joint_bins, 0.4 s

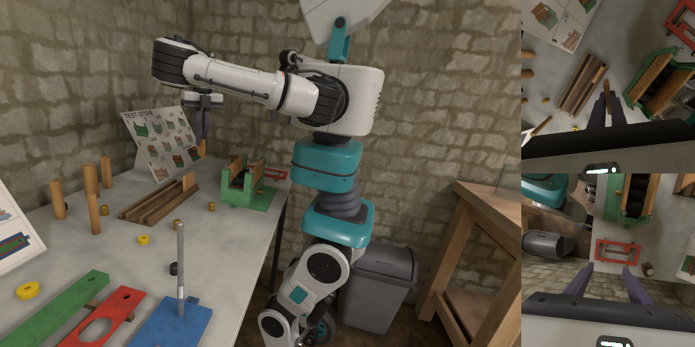R joints 134 66 -111 129 -64 95 -42, 320 -265 272, 0 0 -100, 98 21 0, 68. L joints 100 32 -90 99 -81 93 30, 458 120 210, 1 -1 -100, -59 -80 0, 11. Torso joints 376. Base. Camera -88 821 430, 38 -86 -34, -90 -43 10

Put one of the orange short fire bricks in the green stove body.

128 128 128 128 128 128 128 136 140 134 127 162 141 127 215 0 128 128 128 128
